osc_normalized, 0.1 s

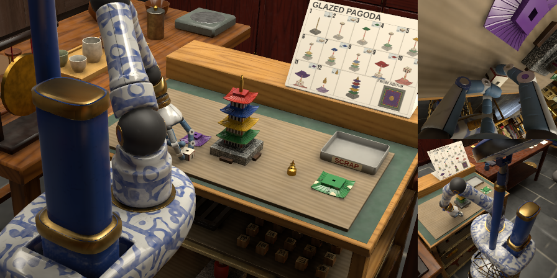R 398 100 825, 1 -46 -89, 3 -89 46, 28, tips 0 16 116, 23 11 150, -22 11 150. Base. Camera -944 -722 1777, 76 42 -50, 50 -87 4

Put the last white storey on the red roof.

[0.000, -0.002, 0.057, 0.000, 0.000, 0.000, 0.82, 0.000, 0.000, 0.000, 0.000, 0.000, 0.000, 0.000, 0.000, 0.000, 0.000, 0.000, 0.000]
